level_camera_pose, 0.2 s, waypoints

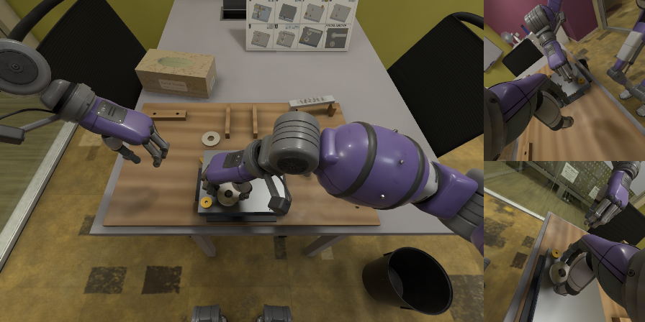R -31 439 193, 0 100 -1, -97 0 26, 46, tips 15 15 124, 23 76 125, 7 76 125, -10 42 56. L -199 376 242, 0 100 0, -100 0 0, 27, tips 15 -26 124, 24 -68 126, 6 -68 126, -10 -40 66. Base. Head 0 58. Camera 1246, 0 85 53, 100 0 0
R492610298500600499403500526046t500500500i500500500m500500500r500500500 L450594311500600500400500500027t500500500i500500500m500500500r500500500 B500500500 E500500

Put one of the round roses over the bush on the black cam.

R492611298500600499403500526031t500509499i499495499m500496499r500499501 L450594311500600500400500500028i500499500m500499500r500500499
